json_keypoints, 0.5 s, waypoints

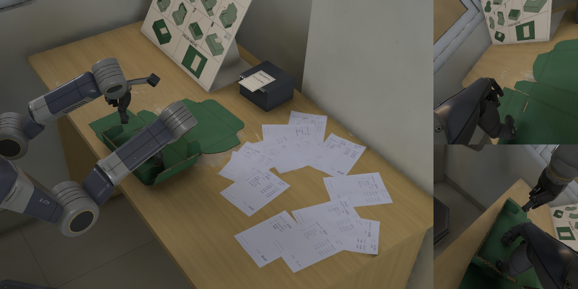R 522 -37 18, 1 0 -100, -6 100 0, 36, tips 15 21 124, 24 72 126, 7 72 125, -10 40 67, -21 39 60. L 534 126 58, 0 0 -100, -48 -88 0, 29, tips 16 -17 107, 16 -78 108, 6 -44 74, -10 -40 66, -22 -39 60. Base. Camera 65 -1042 1060, 41 62 -67, 84 -54 0
{"right": {"points": [521.5, -36.9, 137.6, 523.9, -65.2, 17.6, 520.6, -8.9, 17.5], "thumb": [15.0, 20.8, 124.4], "index": [24.1, 72.4, 125.5], "middle": [6.9, 72.2, 125.3], "ring": [-10.0, 40.1, 66.6], "little": [-21.0, 39.0, 59.7]}, "left": {"points": [533.2, 126.1, 178.1, 522.0, 104.4, 58.1, 545.1, 147.3, 58.1], "thumb": [15.9, -16.8, 106.9], "index": [15.9, -77.6, 107.7], "middle": [6.0, -43.5, 74.3], "ring": [-10.0, -40.0, 66.1], "little": [-21.6, -39.2, 59.5]}, "base": [0.0, 0.0, 0.000]}

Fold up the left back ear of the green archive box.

{"right": {"points": [520.7, -35.8, 127.1, 522.7, -66.8, 7.7, 519.4, -9.2, 6.6], "thumb": [15.9, 21.3, 124.4], "index": [23.1, 77.4, 125.5], "middle": [7.0, 71.8, 125.4], "ring": [-10.0, 40.1, 66.7], "little": [-20.6, 39.1, 59.7]}, "left": {"points": [591.2, 174.7, 138.1, 580.3, 139.4, 21.3, 594.5, 185.8, 16.2], "thumb": [16.2, -16.4, 106.2], "index": [15.5, -77.2, 107.7], "middle": [6.0, -43.5, 74.4], "ring": [-10.1, -40.0, 65.8], "little": [-21.3, -39.2, 59.5]}, "base": [-0.1, 0.1, 0.000]}
